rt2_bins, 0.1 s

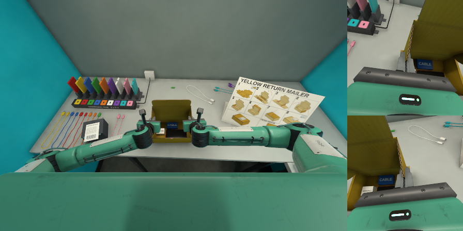R 520 -97 137, 82 6 -57, 9 -100 1, 2. L 516 119 136, 82 -4 -57, -6 -100 -1, 2. Base. Head 0 55. Camera 127 0 732, 57 0 -82, 0 -100 0

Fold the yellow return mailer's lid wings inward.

0 125 129 126 130 116 123 254 126 127 124 126 116 133 255 128 128 128 128 128
